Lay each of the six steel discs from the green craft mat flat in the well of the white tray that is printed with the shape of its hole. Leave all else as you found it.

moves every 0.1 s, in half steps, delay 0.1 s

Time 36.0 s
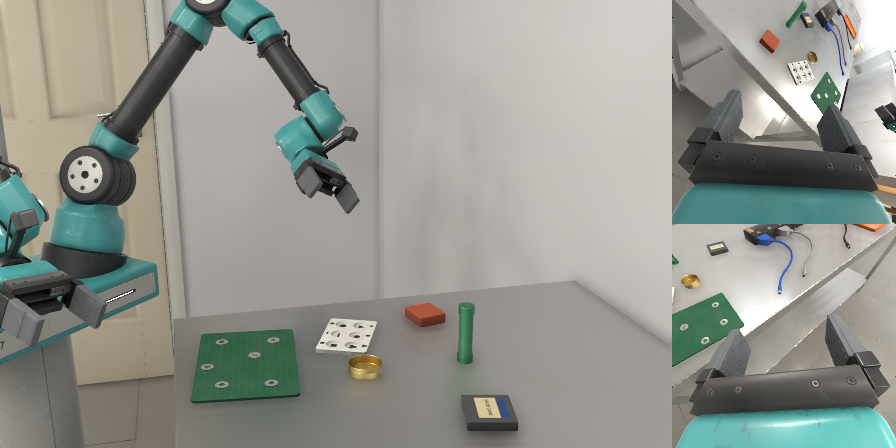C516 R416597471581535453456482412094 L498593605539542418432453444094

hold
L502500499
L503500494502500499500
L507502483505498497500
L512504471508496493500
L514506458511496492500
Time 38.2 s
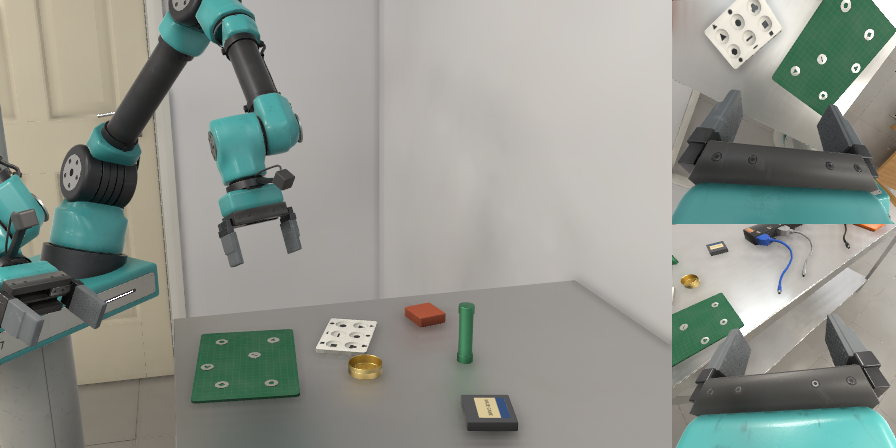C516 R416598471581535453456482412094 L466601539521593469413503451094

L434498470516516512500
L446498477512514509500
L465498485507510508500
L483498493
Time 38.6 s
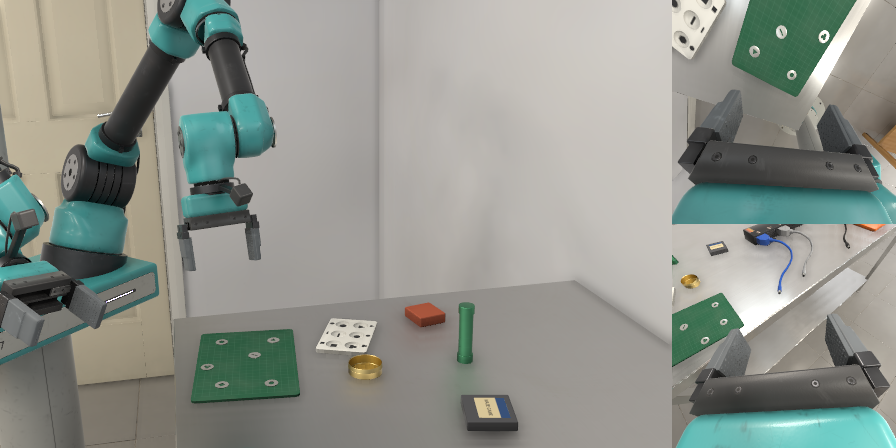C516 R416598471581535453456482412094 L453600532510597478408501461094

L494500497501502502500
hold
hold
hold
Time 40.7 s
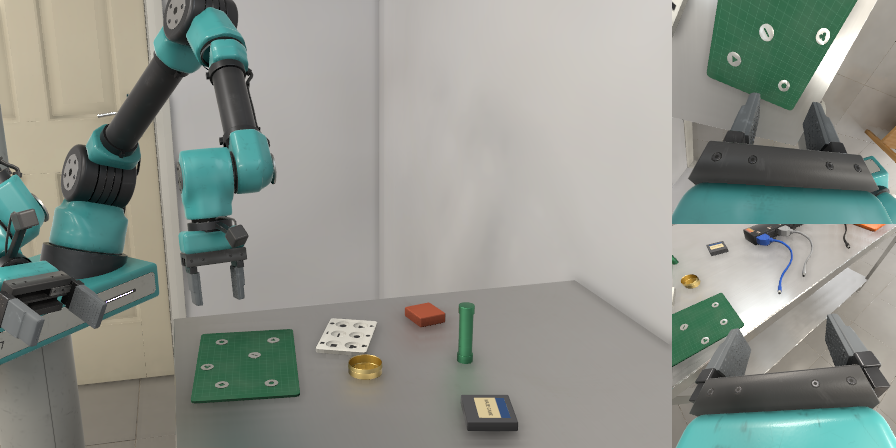C516 R416598471581535453456482412094 L453614529508597478407500463055

L502512492
L504522486
L507530483
L509540479
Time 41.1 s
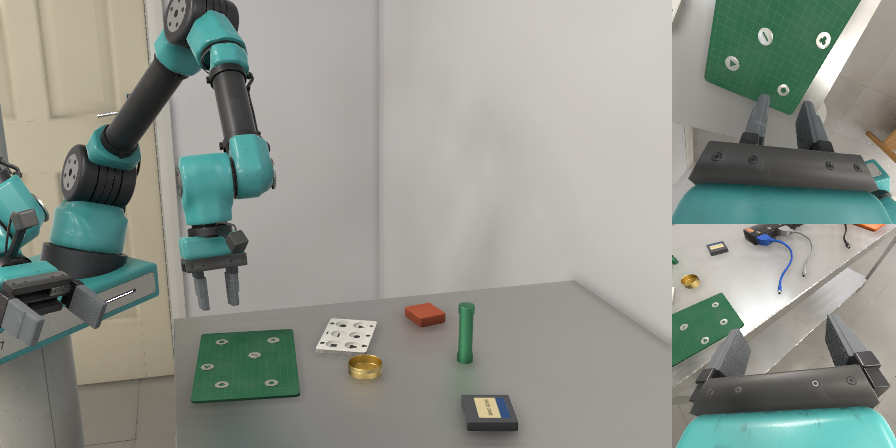C516 R416598471581535453456482412094 L453618527509597478407500463027

L507544480
L506538485
L503530489
L502522495
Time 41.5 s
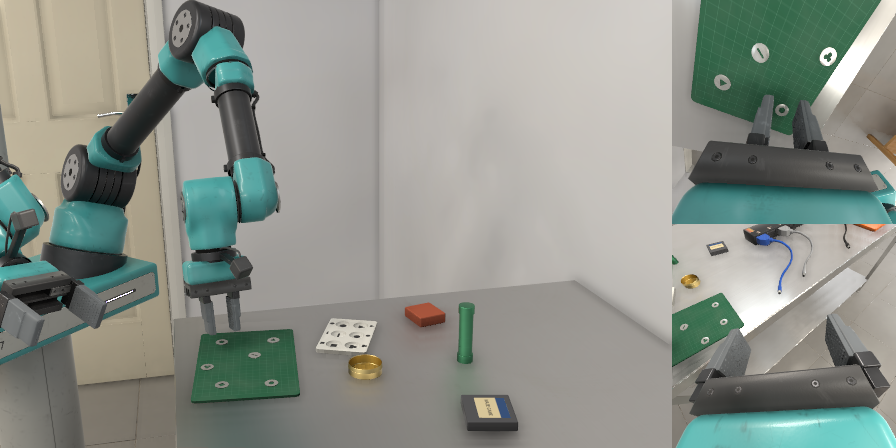C516 R416598471581535453456482412094 L455627523509597478407500463027

L501516497
L502510499
L500508500
L500504500
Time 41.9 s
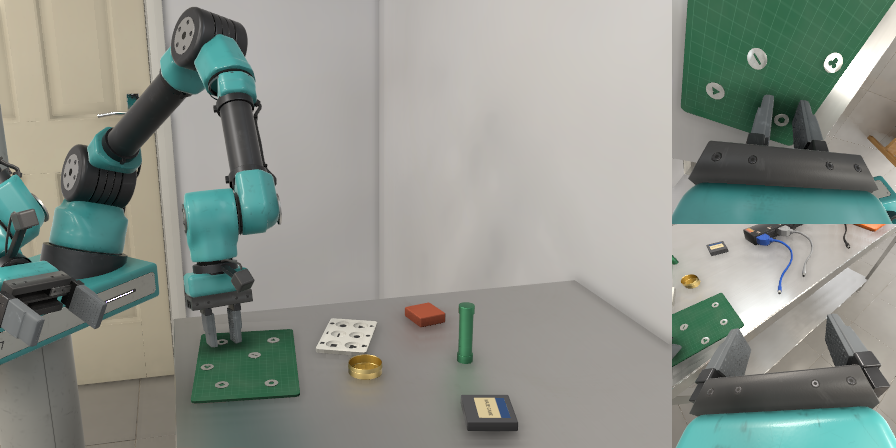C516 R416598471581535453456482412094 L455630522509597478407500463027

L500504500
hold
hold
L500502500
L498500501
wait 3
L499502498500500500489
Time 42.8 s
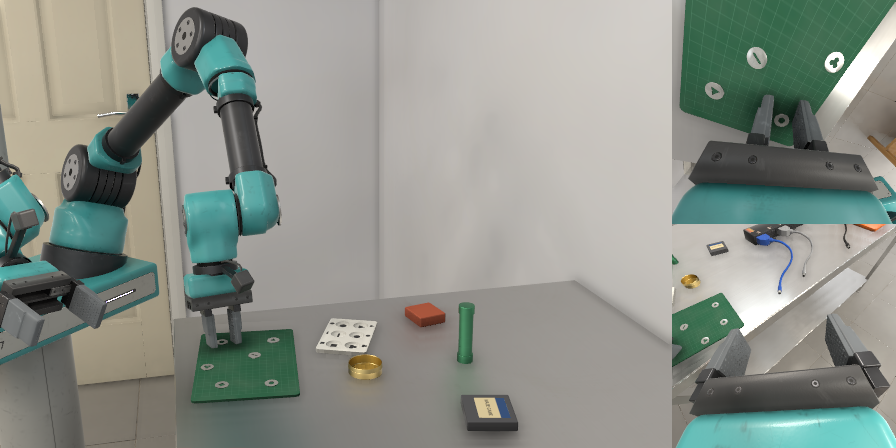C516 R416598471581535453456482412094 L455630522509597478407500463027

hold
L502502499
hold
hold
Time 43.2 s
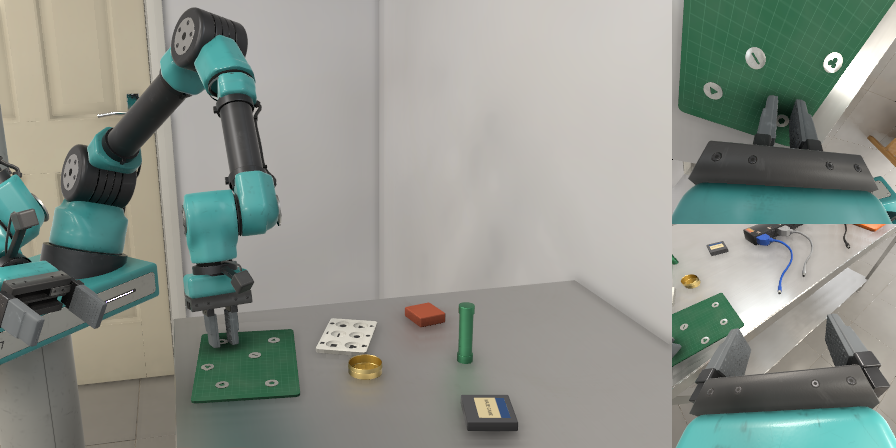C516 R416598471581535453456482412094 L455630522509597478407500463018

hold
L497502499
L492504498
L483504493
L476504490
L474504489
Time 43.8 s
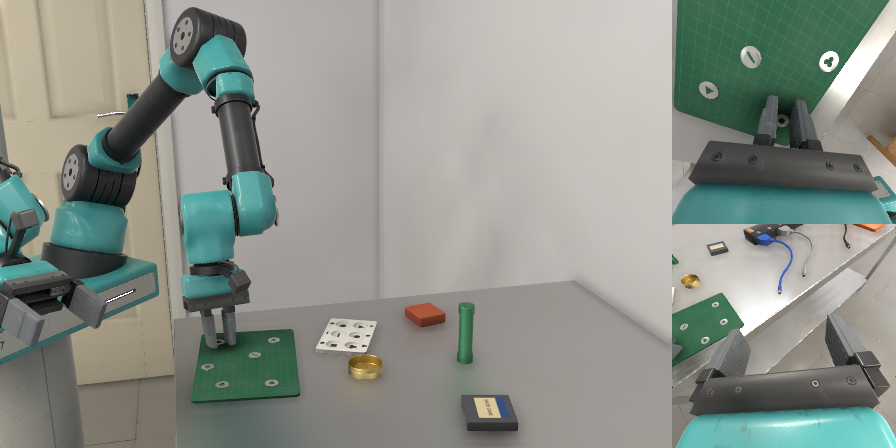C516 R416598471581535453456482412094 L452630521509597478407500463018

L474504489
L479504491
L488504495
L495506498504500491500
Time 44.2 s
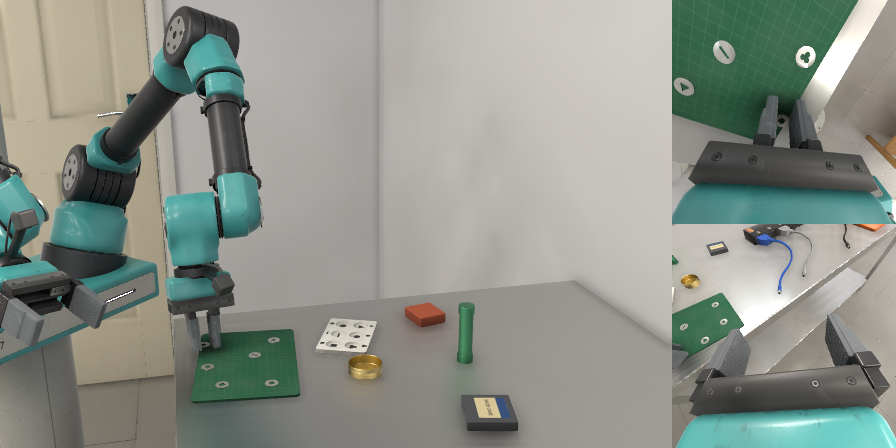C516 R416598471581535453456482412094 L448630519509597478407500463018

L497506499507500483500
L497506499505500488500
L500504500502500495500
L502500499
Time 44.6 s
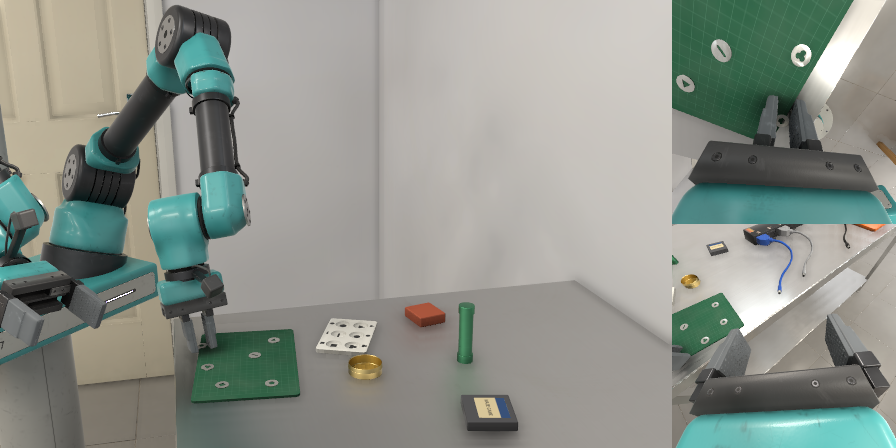C516 R416598471581535453456482412094 L447630519517597481407509463018

L504492500
L515480506498498501500
L526470511498496501500
L548466517499492503500
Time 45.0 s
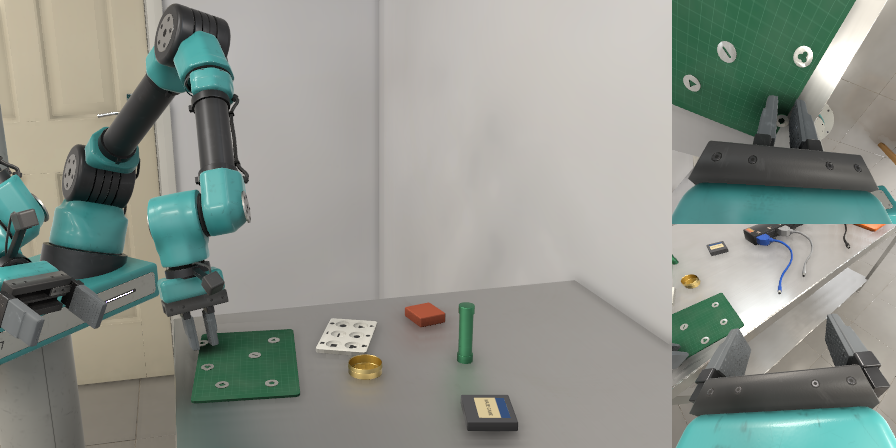C516 R416598471581535453456482412094 L449627520517597481408509462018

L567470523497488504500
L585474531497486504500
L591480533497486504500
L596488535497484504500
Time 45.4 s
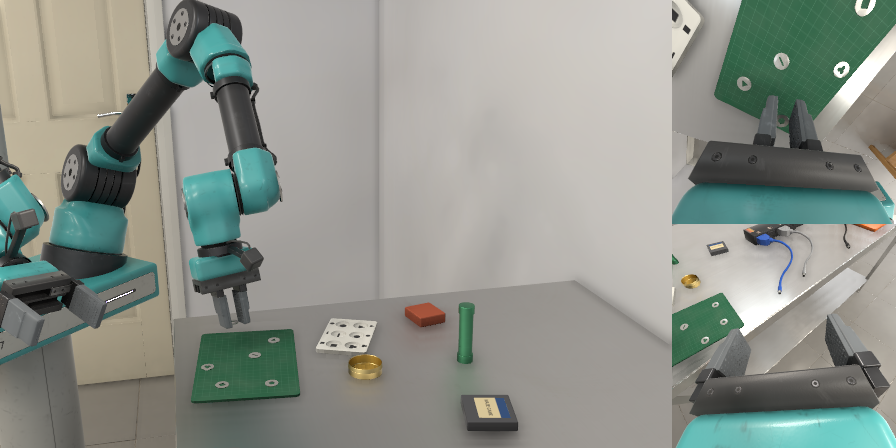C516 R416598471581535453456482412094 L465621525517597481411506454018

L596492535496484502500
L597496536496486502500
L597498536497486504500
L588504532497486504500
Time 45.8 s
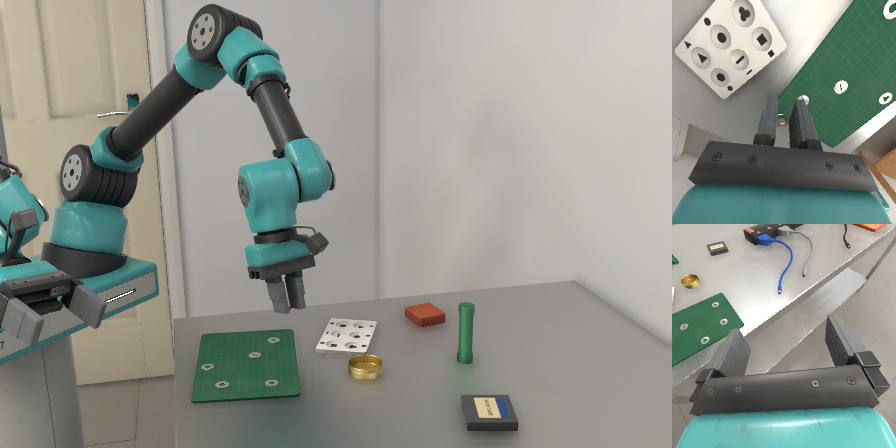C516 R416598471581535453456482412094 L486620533516597481417503444018

L573506526496488502500
L560510522498490501500
L543510516498494501500
L525508509
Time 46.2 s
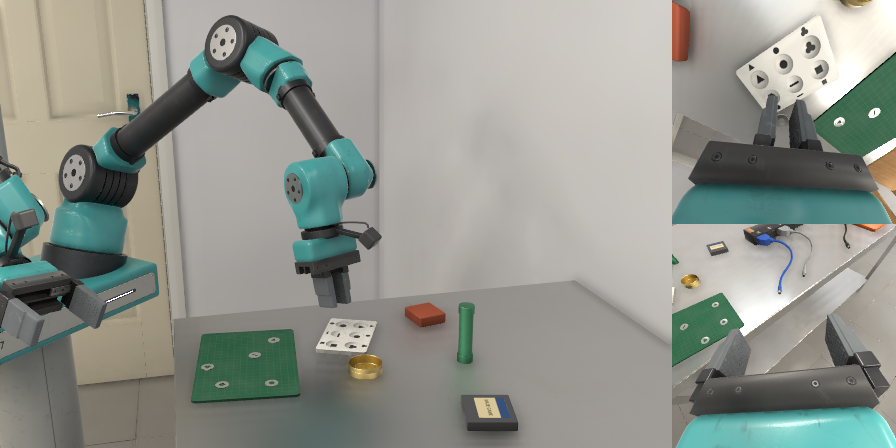C516 R416598471581535453456482412094 L501621539516597481422500438018

L516506505
L508506502
L503502501
hold
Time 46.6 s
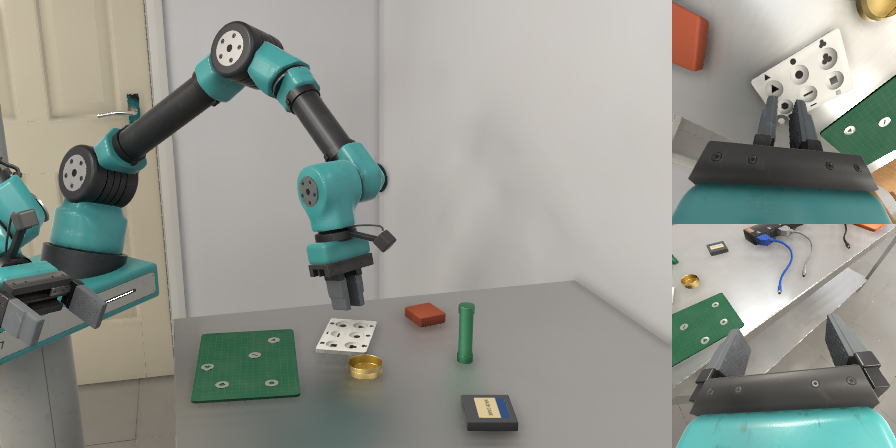C516 R416598471581535453456482412094 L504623540516597480422500437018

hold
hold
L500508496
L501516493
L501522493
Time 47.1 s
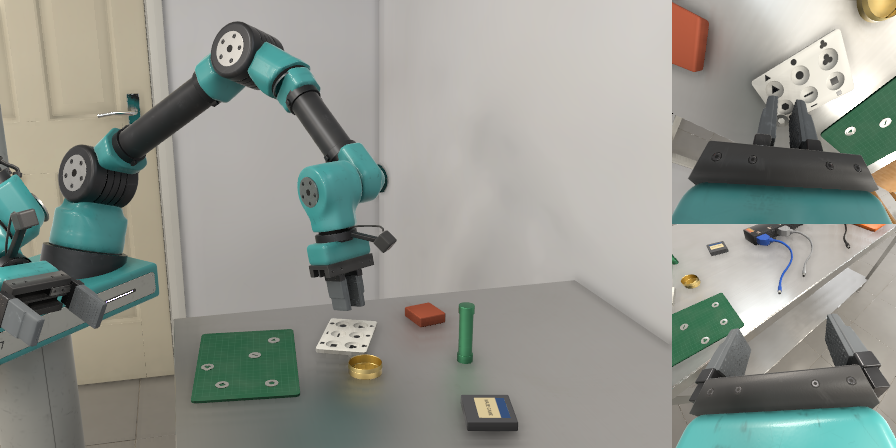C516 R416598471581535453456482412094 L504624539516597480422500437018

L501522493
L499518494
L500514496
hold
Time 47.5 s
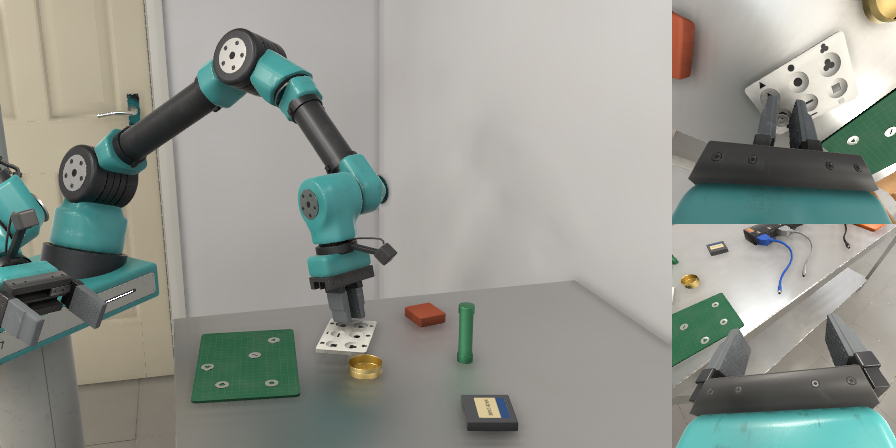C516 R416598471581535453456482412094 L504628538516597480422500437018

L500504500500498500507
hold
L500502500
hold
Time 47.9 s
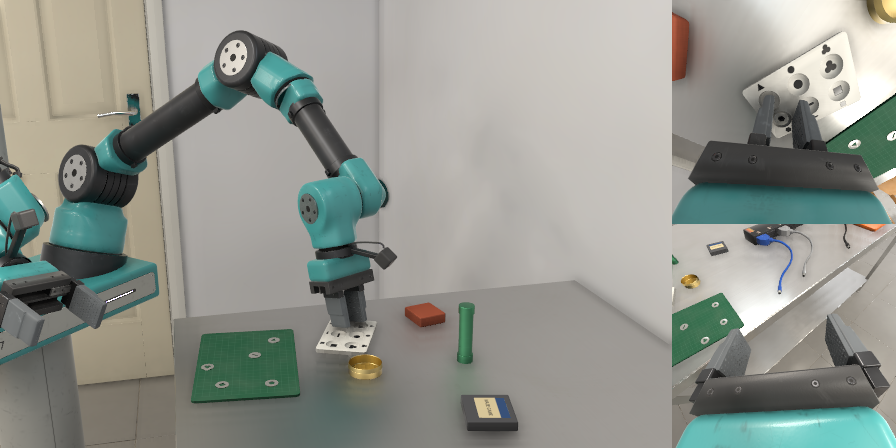C516 R416598471581535453456482412094 L504629538516597480423500437025

hold
hold
L500494500
L496488497500502500500
L485480490500504500500
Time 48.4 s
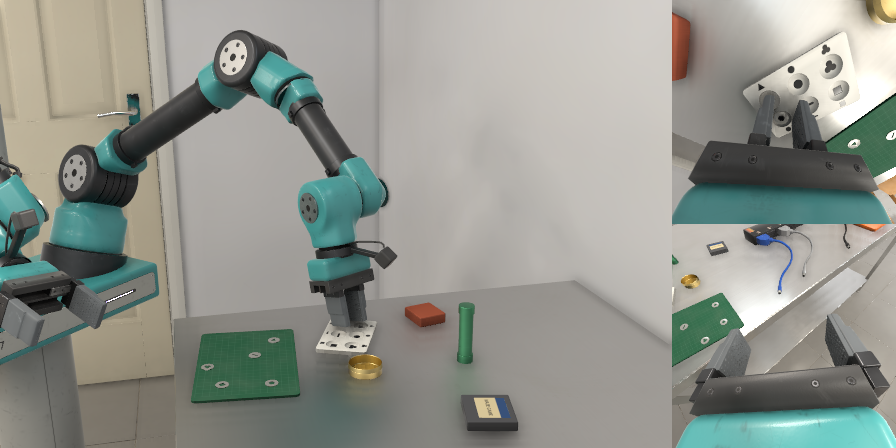C516 R416598471581535453456482412094 L504628538516597480422500437025

L473474480500506500500
L455474467500508500500
L438480456500512500500
L423488446500516500500
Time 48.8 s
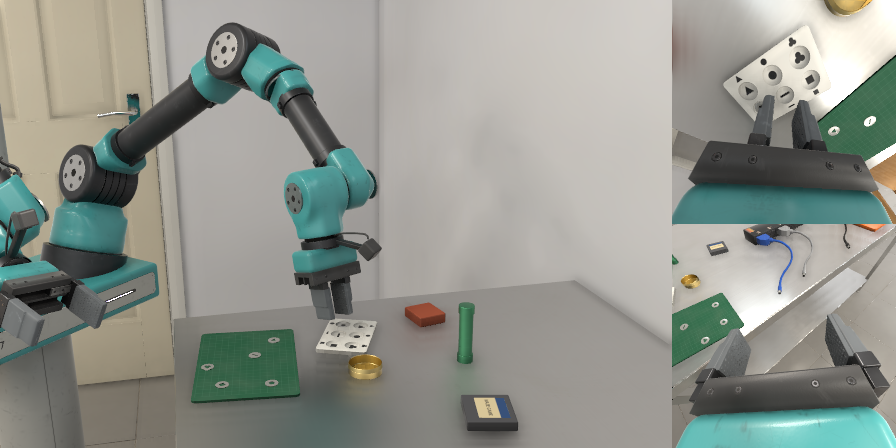C516 R416598471581535453456482412094 L494623531515597479418500442025

L418494440500518500500
L413502436501518502500
L414504437500518500500
L415510439500518500500
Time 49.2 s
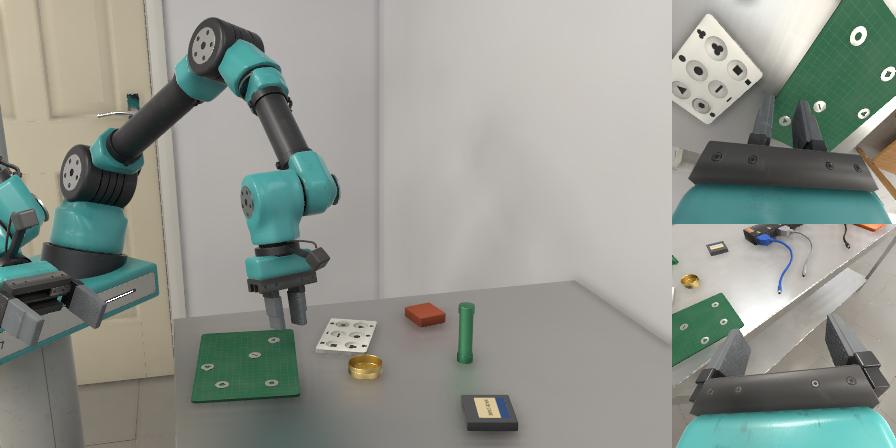C516 R416598471581535453456482412094 L476622517512597478411500454025

L415512439500516500500
L420516445500516500500
L434516454500514500500
L451516463501510502500
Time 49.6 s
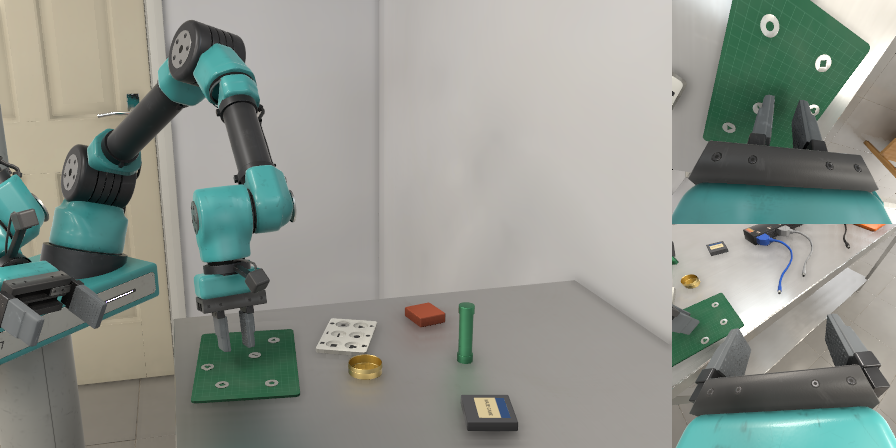C516 R416598471581535453456482412094 L459626506509597477407500464025

L462514473500508500500
L477512483
L485508490
L494504497
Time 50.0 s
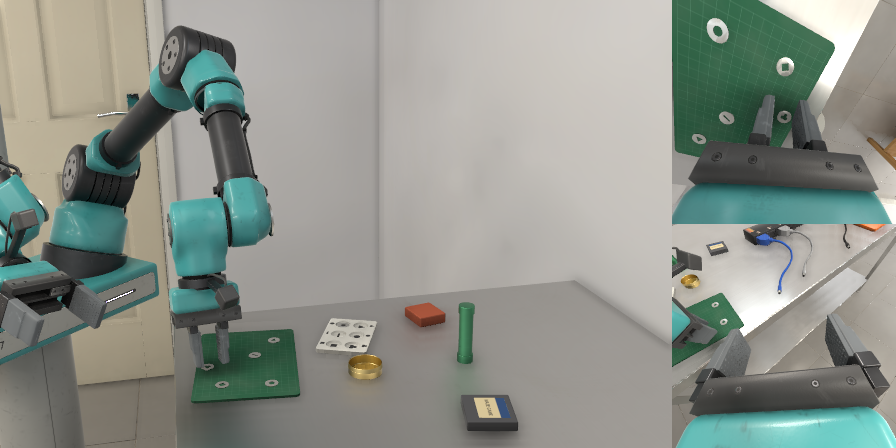C516 R416598471581535453456482412094 L453628501509597476405501468025

L497502499
hold
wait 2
L500506500501502502500
L498512501
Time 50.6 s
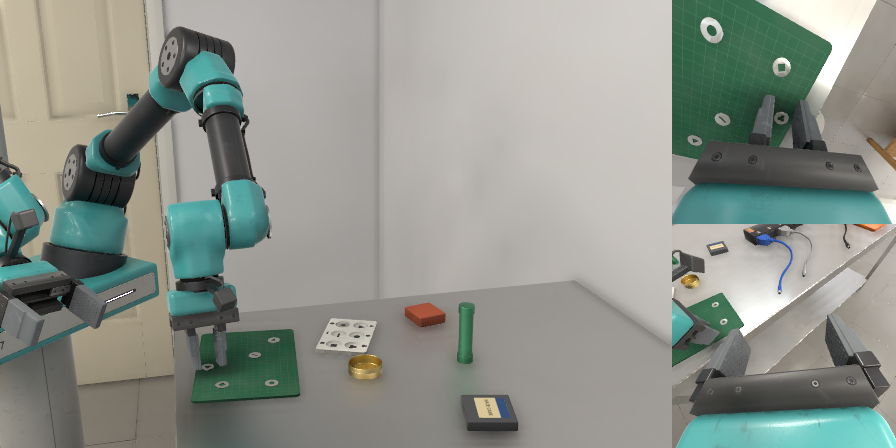C516 R416598471581535453456482412094 L452629501508597477405500468025

L498510501500502500500
L500504500
hold
L500504500500500500491
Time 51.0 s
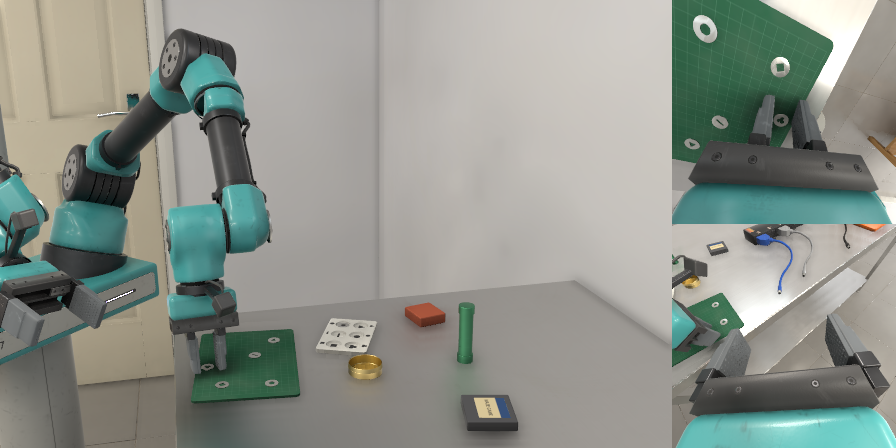C516 R416598471581535453456482412094 L452630501508597477405500469025

hold
hold
hold
hold
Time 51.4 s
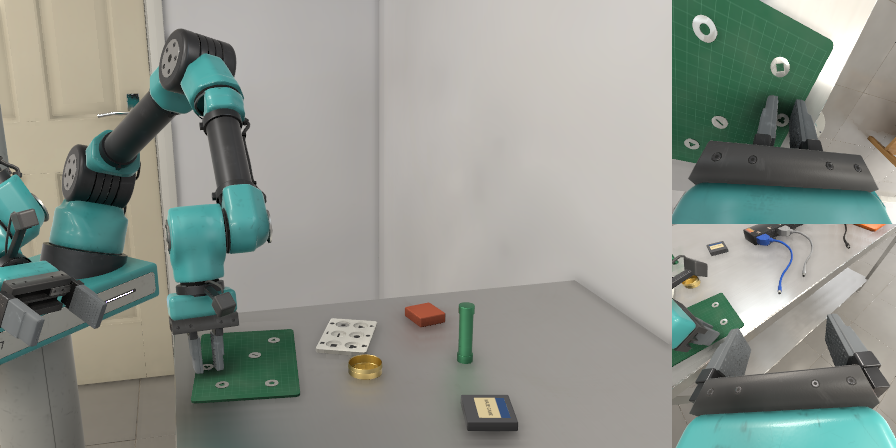C516 R416598471581535453456482412094 L452630501508597477405500469018

hold
L499504498
L494504497
L486504496
L484504495
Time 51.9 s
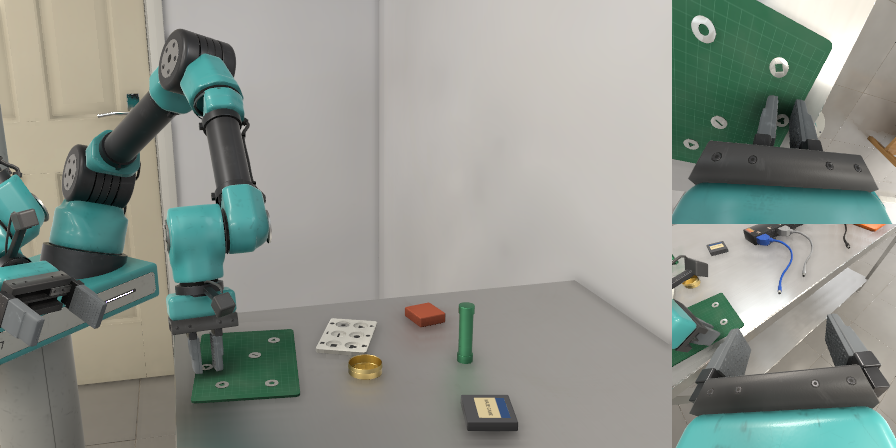C516 R416598471581535453456482412094 L451630501508597477405500469018

L485504494
L491504496
L495506498502500492500
L497506499505500484500
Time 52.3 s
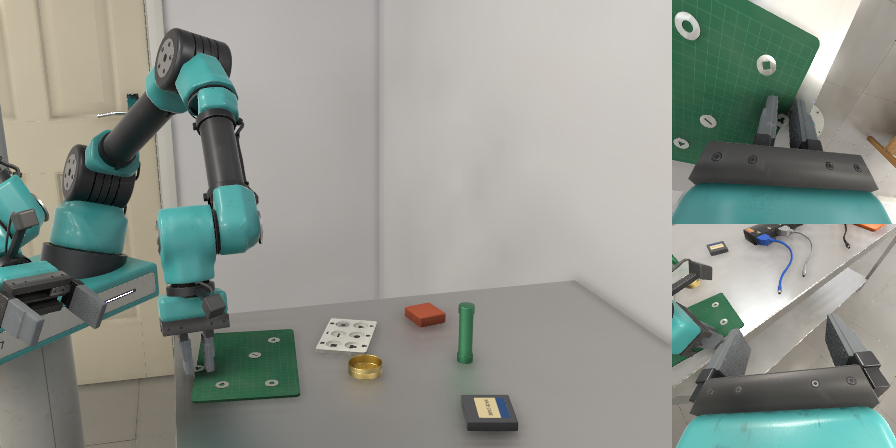C516 R416598471581535453456482412094 L449630500509597477405501469018

L497506499504500486500
hold
L500500500501500497500
L503494501
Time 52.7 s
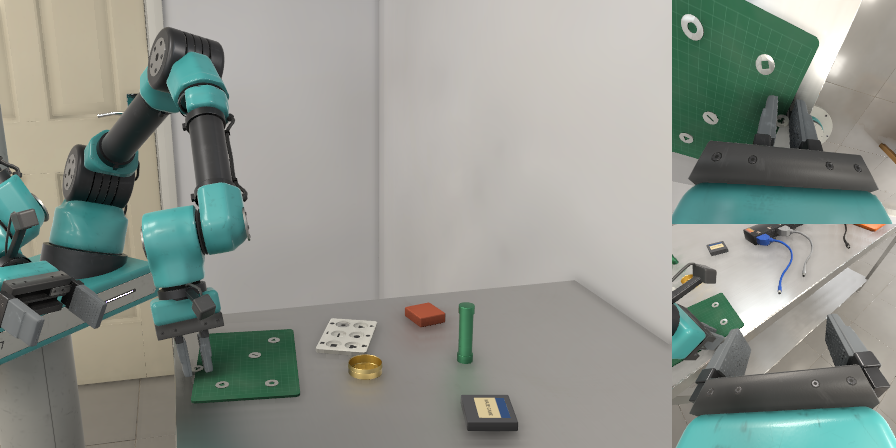C516 R416598471581535453456482412094 L449630500516597479405509469018

L514482504498496501500
L530470509499492503500
L550468516499488503500
L570472524497484504500
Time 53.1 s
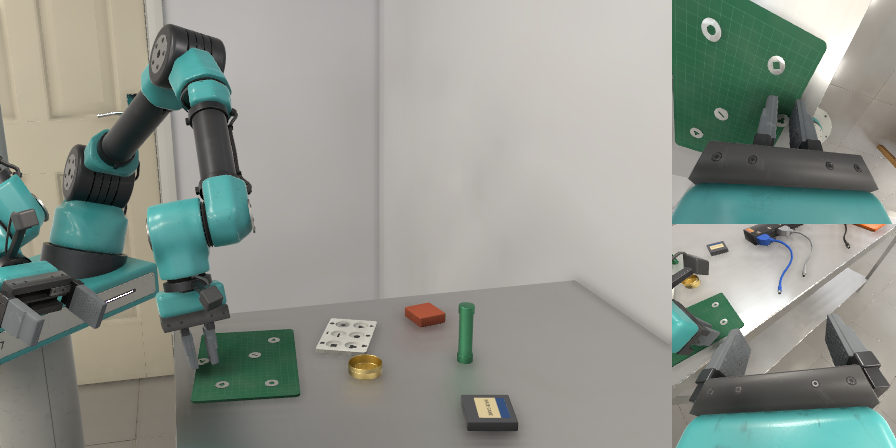C516 R416598471581535453456482412094 L453626501516597480407509465018

L586478529496480502500
L592482532496478502500
L598488534497476504500
L599494533497476504500
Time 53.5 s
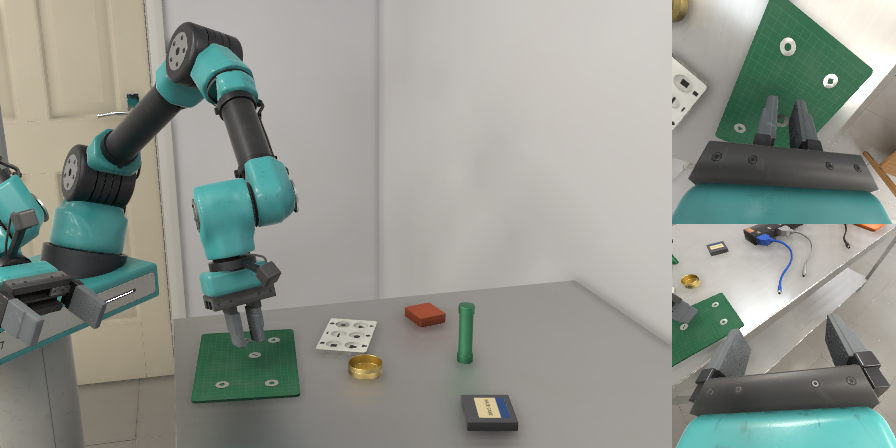C516 R416598471581535453456482412094 L472621508517596480413506451018

L599500533497478504500
L599502533497478504500
L589506529496480502500
L579510528496482502500
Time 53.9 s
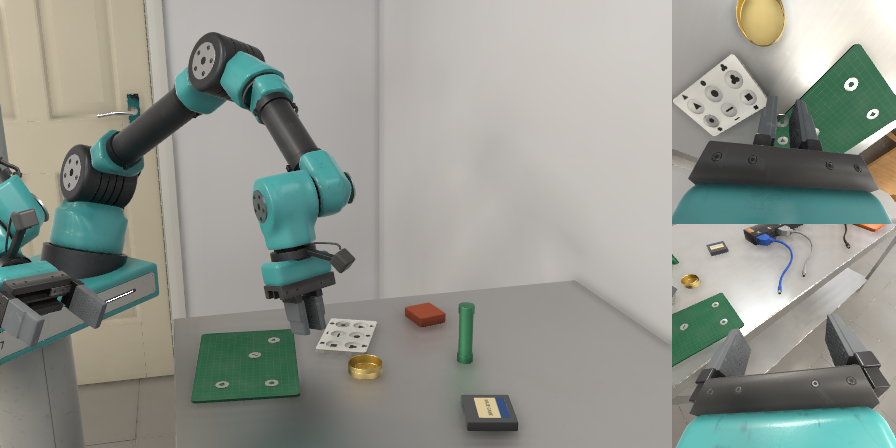C516 R416598471581535453456482412094 L494621515518597481423502437018

L559510521498486501500
L544510515498488501500
L527510508
L516508505
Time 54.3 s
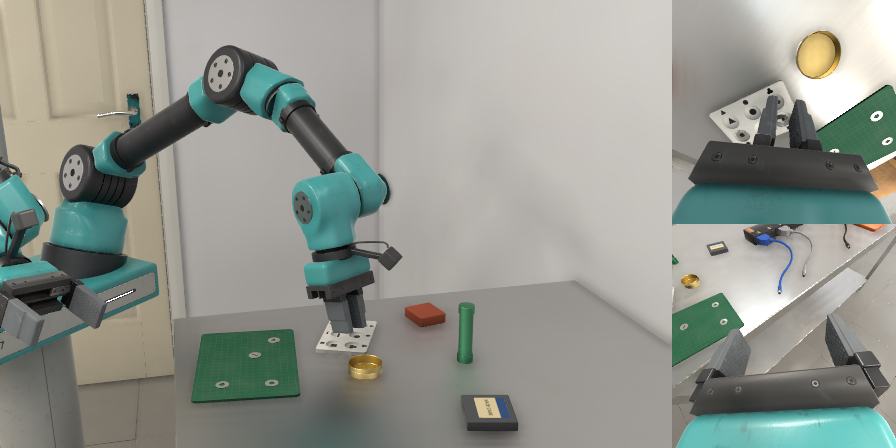C516 R416598471581535453456482412094 L506623519518597481429500429018

L508504502
hold
hold
hold
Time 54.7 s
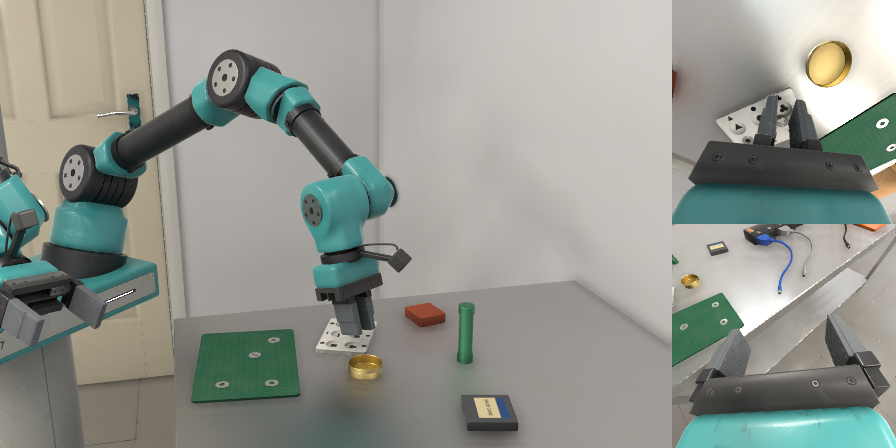C516 R416598471581535453456482412094 L508624519518597481429500429018

hold
L501506497
L503512494
L503516494
L502518495
L500514496
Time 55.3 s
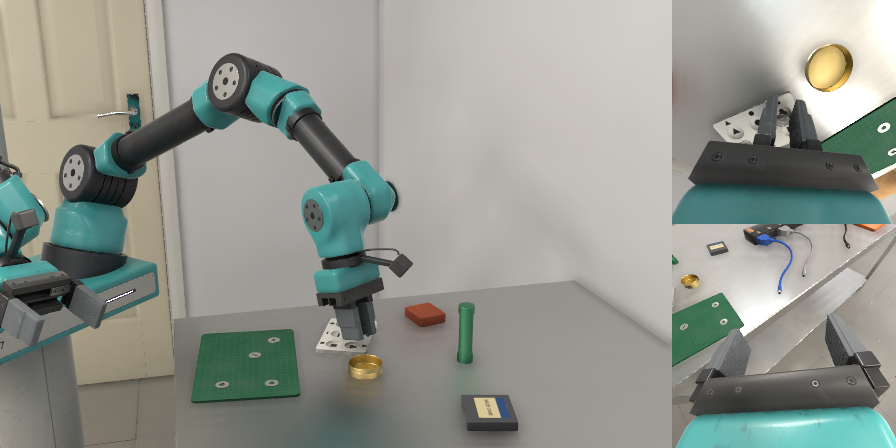C516 R416598471581535453456482412094 L508627518518597481429500429018

L501510497
hold
L500504500500500500507
L500502500
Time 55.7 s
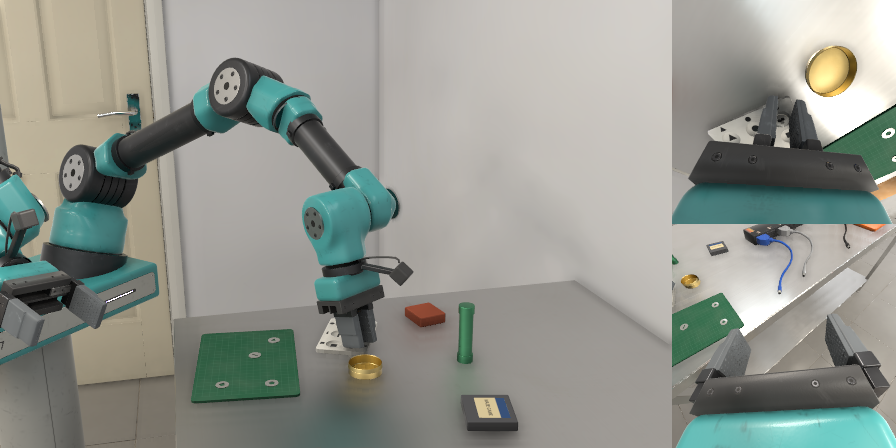C516 R416598471581535453456482412094 L508629518518596481429500429018

hold
hold
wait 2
L500494500
L496488497
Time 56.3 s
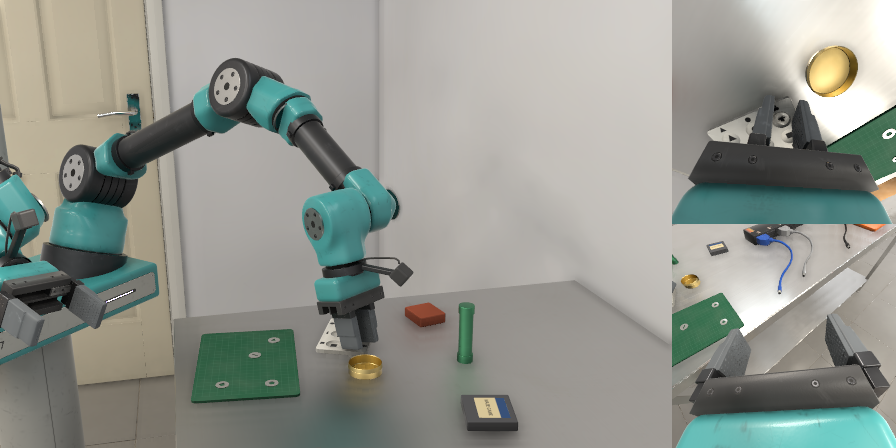C516 R416598471581535453456482412094 L508629518518597481429500429025

L490476490
L479470477
L460472460
L443482445500502500500
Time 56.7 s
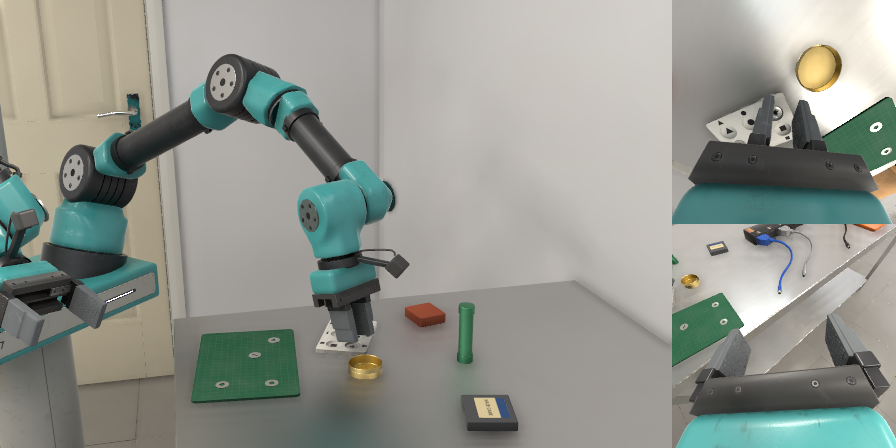C516 R416598471581535453456482412094 L505624514518596481429500429025

L432494432
L428506425500502500500
L430516429
L442518443
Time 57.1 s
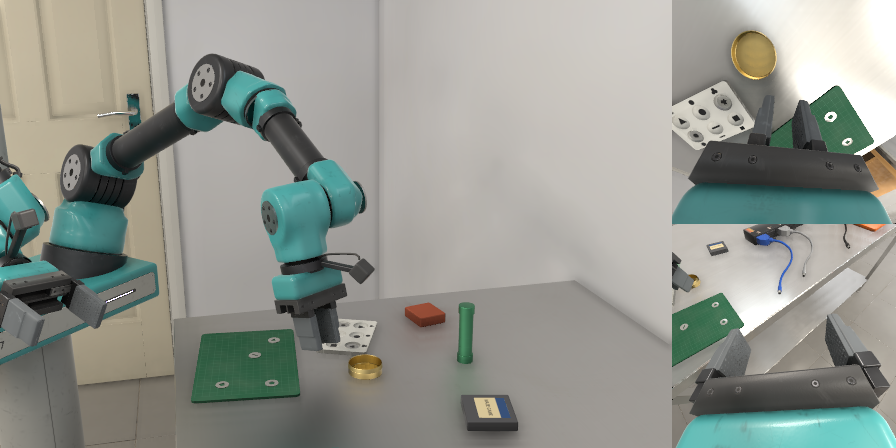C516 R416598471581535453456482412094 L489623499518596481428500430025

L453520455500502500500
L466518466
L482514480
L489510488
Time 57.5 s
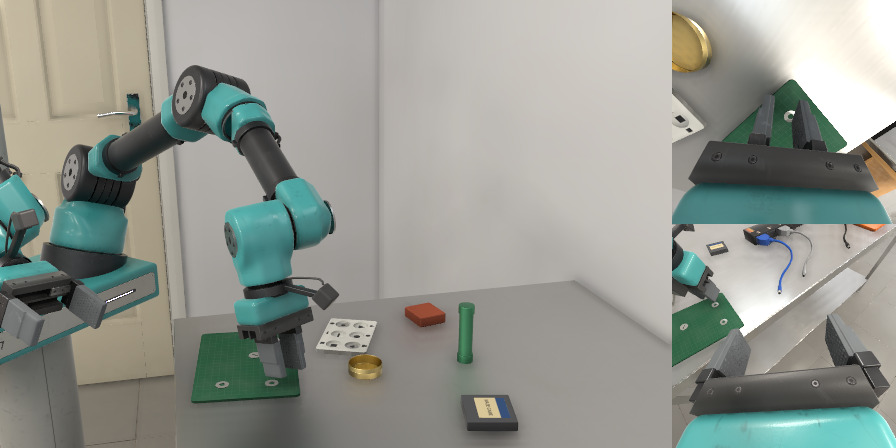C516 R416598471581535453456482412094 L480627490518597481428500431025

L493508495
L496504497
hold
hold
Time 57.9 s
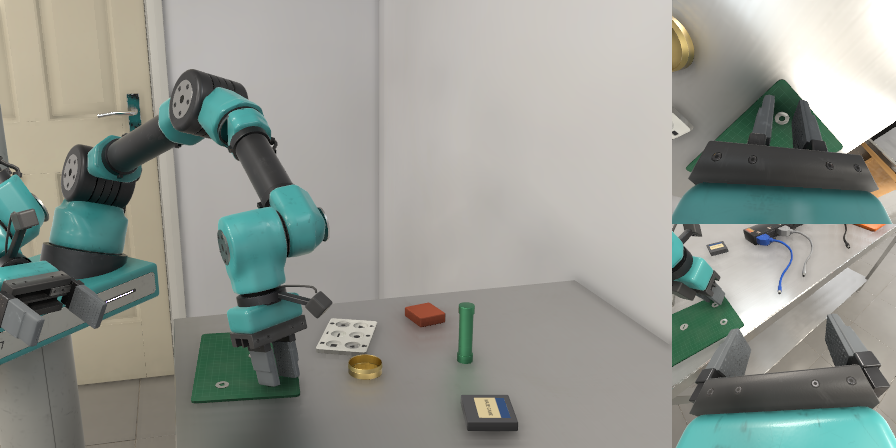C516 R416598471581535453456482412094 L479629489518596481428500431025

hold
L500506500
L499512498
L497512499
hold
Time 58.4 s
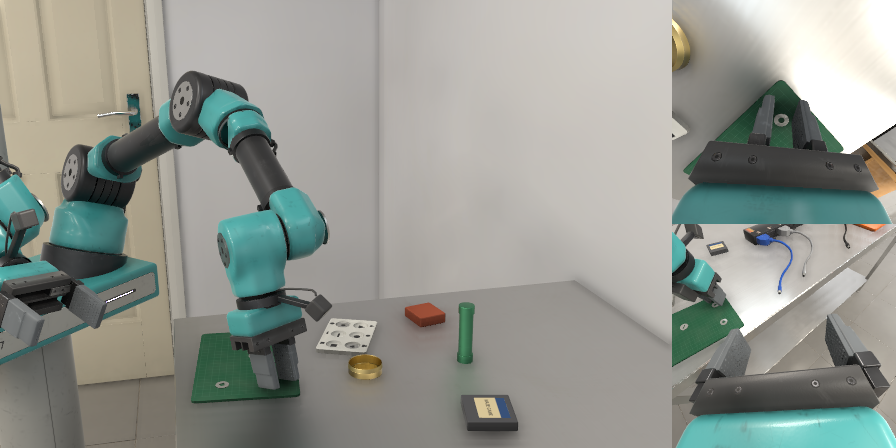C516 R416598471581535453456482412094 L479630489518596481428500431025

L500504500500500500491
hold
hold
hold
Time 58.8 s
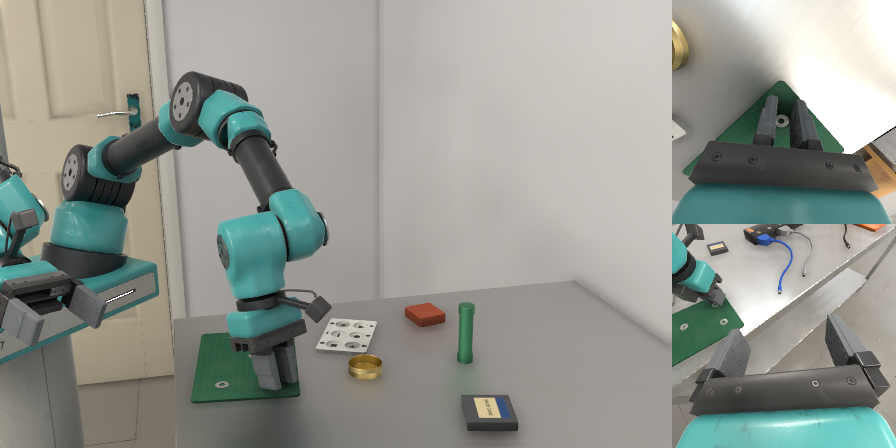C516 R416598471581535453456482412094 L479630489518596481428500431018

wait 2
L501504502
L505504504
L510504510
L518504517
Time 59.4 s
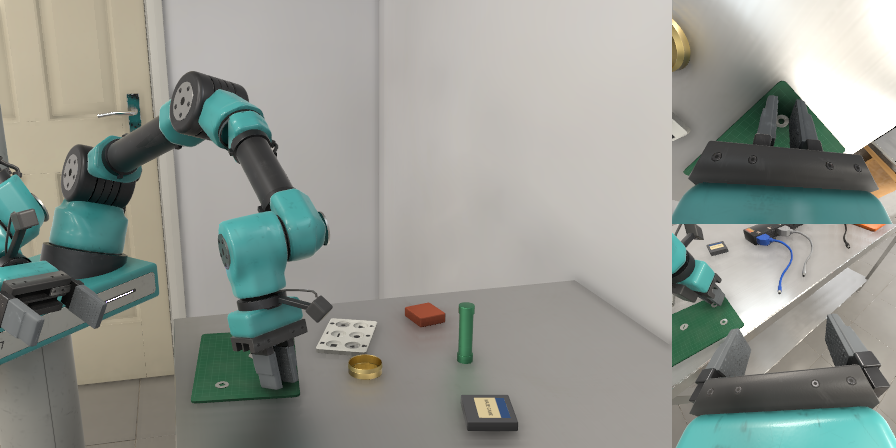C516 R416598471581535453456482412094 L480630490518596481428500431018

L524504523
L529504528
L527504524
L522504520
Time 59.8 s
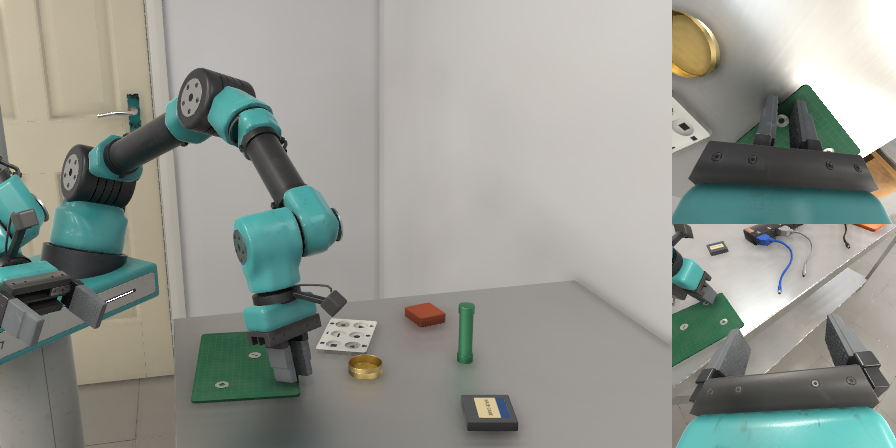C516 R416598471581535453456482412094 L485630495518596481428500431018

L514504513
L508504507
L505506504494500506500
L502506504489500513500
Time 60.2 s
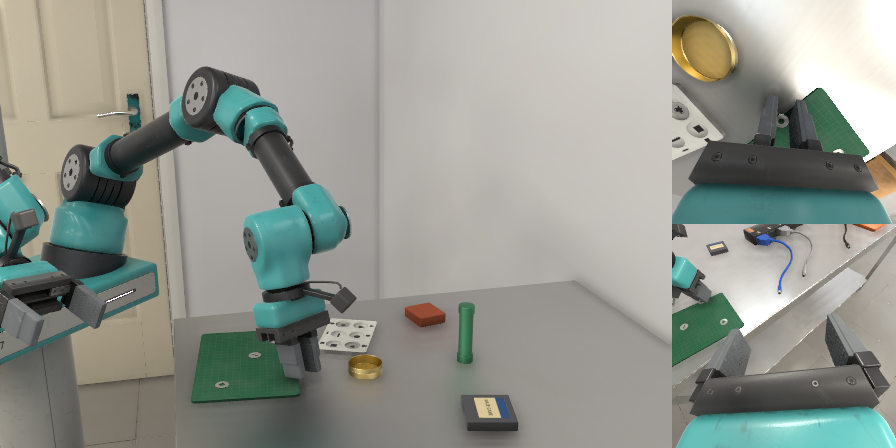C516 R416598471581535453456482412094 L487630497516596479428497431018

L501506502490500510500
L500506500496500505500
L501500502
L502492504
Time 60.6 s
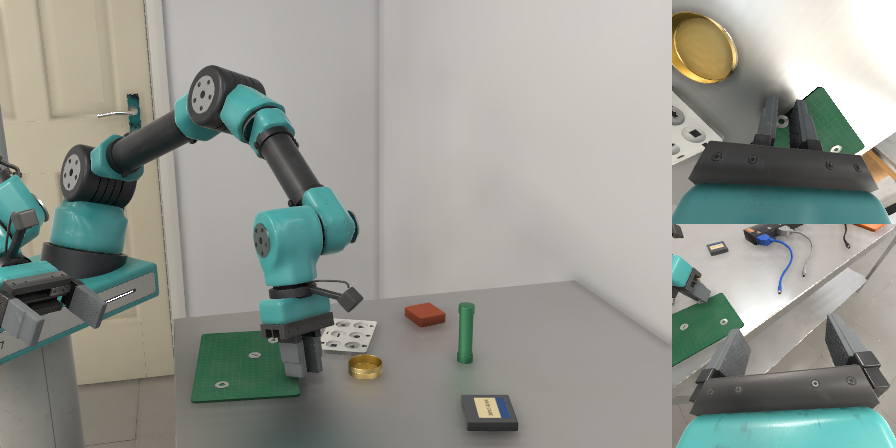C516 R416598471581535453456482412094 L487630497512596475428491431018

L507478510
L516466521502498499500
L529464541503496496500
L541468560504496495500
